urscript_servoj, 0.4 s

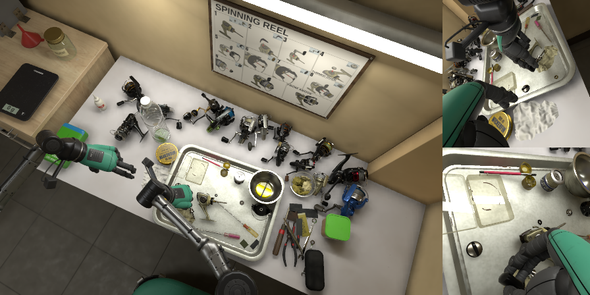R joints 91 -11 -91 57 65 -96 117, 523 129 58, -21 21 -95, 62 -73 -30, 8, tips 15 36 124, 24 59 126, 6 58 124, -10 42 56, -22 42 51. L joints 82 70 -67 86 116 -78 -63, 523 329 160, 1 0 -100, -25 97 0, 96, tips 15 11 123, 24 -104 125, 6 -105 125, -10 -40 66, -22 -39 59. Torso joints 200. Base. Camera 399 -78 1039, 34 12 -93, 35 -94 0
servoj([1.5806, -0.1876, -1.5844, 0.9901, 1.1272, -1.6737, 2.0347]) # right
rq_move(235) # right
set_thumb([0.015, 0.036, 0.124]) # right
set_index([0.024, 0.059, 0.126]) # right
set_middle([0.006, 0.058, 0.124]) # right
set_ring([-0.010, 0.042, 0.056]) # right
set_little([-0.022, 0.042, 0.051]) # right
servoj([1.4394, 1.2159, -1.1676, 1.4951, 2.0193, -1.3530, -1.1003]) # left
rq_move(0) # left
set_thumb([0.015, 0.011, 0.123]) # left
set_index([0.024, -0.104, 0.125]) # left
set_middle([0.006, -0.105, 0.125]) # left
set_ring([-0.010, -0.040, 0.066]) # left
set_little([-0.022, -0.039, 0.059]) # left
set_torso([0.200])
set_base([0.000, 0.000, 0.0000])

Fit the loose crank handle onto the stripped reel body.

servoj([1.6200, -0.1494, -1.5491, 1.0190, 1.1424, -1.7111, 2.0071]) # right
rq_move(255) # right
set_thumb([0.018, 0.059, 0.114]) # right
set_index([0.021, 0.046, 0.121]) # right
set_middle([0.005, 0.048, 0.120]) # right
set_little([-0.022, 0.041, 0.051]) # right
set_thumb([0.015, 0.011, 0.124]) # left
set_middle([0.006, -0.104, 0.125]) # left
set_little([-0.021, -0.039, 0.059]) # left
